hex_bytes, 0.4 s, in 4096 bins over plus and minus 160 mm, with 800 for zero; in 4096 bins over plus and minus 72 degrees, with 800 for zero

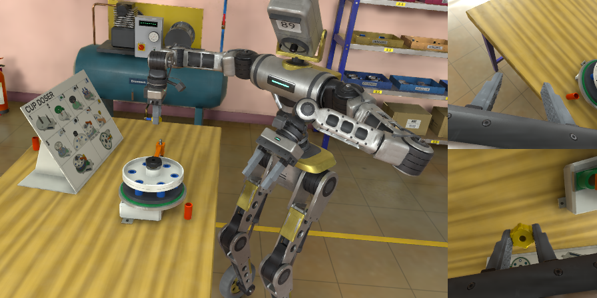R -183 581 1391, 0 100 0, -4 0 -100, 31. L 130 519 920, -53 74 -41, -61 0 79, 60. Base. Camera 761, 4 44 90, 100 -9 0

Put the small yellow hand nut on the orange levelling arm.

8A2A8F73A7F37FD638FFB80080080080080080073A800800800
